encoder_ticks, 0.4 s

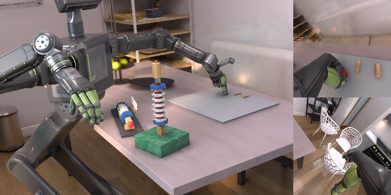R joints 92 111 -63 129 -95 84 -142, 299 -461 267, 0 0 -100, 94 -35 0, 96, tips 15 -12 123, 21 106 124, 4 106 125, -13 107 122, -28 104 102. L joints 87 62 -111 76 53 -72 128, 529 555 27, 25 1 -97, 7 -100 0, 8, tips 15 -30 124, 15 -63 125, 6 -44 72, -10 -40 64, -22 -39 57. Torso joints 331. Base. Camera 816 -1284 604, -35 89 -30, 93 35 -8
3093,3316,1336,3521,971,3004,437,96,15,-12,123,21,106,124,4,106,125,-13,107,122,-28,104,102,3042,2757,787,2918,2647,1233,3500,8,15,-30,124,15,-63,125,6,-44,72,-10,-40,64,-22,-39,57,331,0,0,2048

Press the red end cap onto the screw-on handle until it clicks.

3093,3317,1336,3521,971,3004,436,96,15,-12,123,21,106,124,4,106,125,-13,107,122,-28,104,102,3049,2761,790,2925,2648,1224,3495,0,16,-46,119,17,-49,120,6,-44,68,-10,-40,60,-20,-40,55,331,0,0,2048
